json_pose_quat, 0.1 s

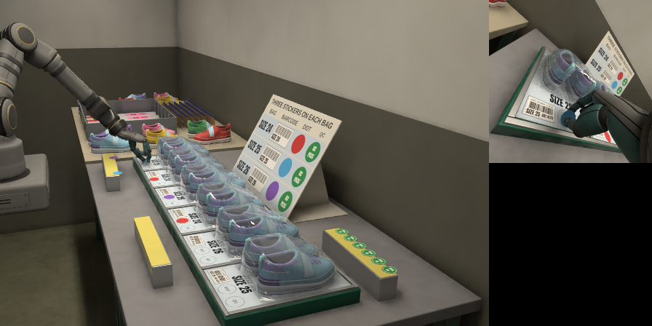R 465 194 15, 11 -6 -99, 87 -47 12, 0, tips 15 46 99, 16 63 107, 5 37 61. Base. Camera 221 -1393 505, 34 89 -30, 93 -36 1
{"arm": {"position": [0.465, 0.194, 0.015], "rotation": [0.054, 0.856, 0.513, 0.030], "gripper": 0.000, "thumb": [0.015, 0.046, 0.099], "index": [0.016, 0.063, 0.107], "middle": [0.005, 0.037, 0.061]}, "base": [0.000, 0.000, 0.000]}

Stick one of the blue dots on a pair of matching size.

{"arm": {"position": [0.466, 0.196, 0.016], "thumb": [0.015, 0.045, 0.099], "index": [0.017, 0.063, 0.107], "middle": [0.005, 0.037, 0.062]}}
